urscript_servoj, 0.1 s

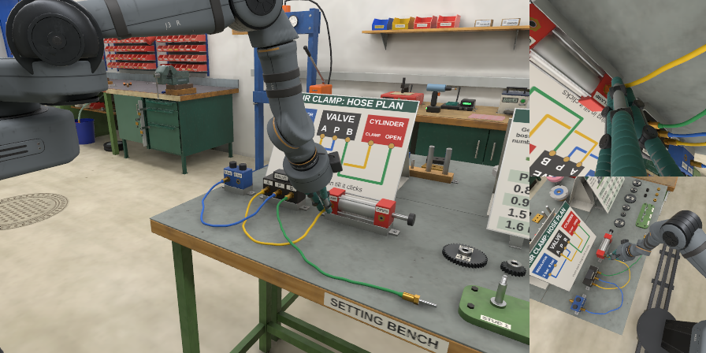R joints 72 -43 70 97 -32 -32 111, 612 -323 908, 62 1 -78, -78 -1 -62, 10. Torso joints 917. Camera -158 -671 1283, 77 54 -34, 57 -82 0
servoj([1.2513, -0.7505, 1.2274, 1.6962, -0.5596, -0.5654, 1.9400])
rq_move(235)
set_torso([0.917])

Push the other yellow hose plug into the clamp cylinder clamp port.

servoj([1.2193, -0.7298, 1.2511, 1.6365, -0.5729, -0.5578, 1.9597])
rq_move(254)
